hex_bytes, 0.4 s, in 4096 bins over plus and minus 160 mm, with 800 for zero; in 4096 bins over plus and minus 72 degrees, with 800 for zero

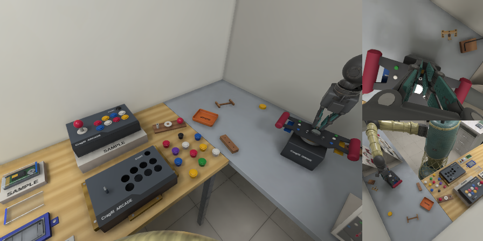R 552 420 478, 8 99 9, 76 0 -65, 13. Base. Camera 575, 0 65 76, 100 0 0

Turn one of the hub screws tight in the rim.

7C57628008838063C2E2B800800800
